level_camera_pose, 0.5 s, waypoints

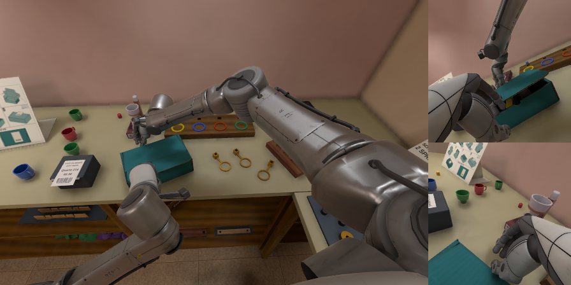R -311 598 570, -21 93 -29, -67 8 74, 12, tips 17 40 132, 25 68 135, 7 69 135, -11 69 132. L -185 527 330, -6 95 31, 44 31 -84, 26, tips 15 -28 134, 25 -72 135, 6 -66 133, -11 -72 131. Base. Head -22 46. Camera 674, 0 72 69, 100 0 0
R422650393479593471433508574012t500500500i500500500m500500500r500500500 L454632332494595531544531416026t500500500i500500500m500500500r500500500 B500500500 E500500

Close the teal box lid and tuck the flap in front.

R422650392479593470433509574029t497481503i500501500 L451643339488590542543542420035i500497500m501484504r500495501
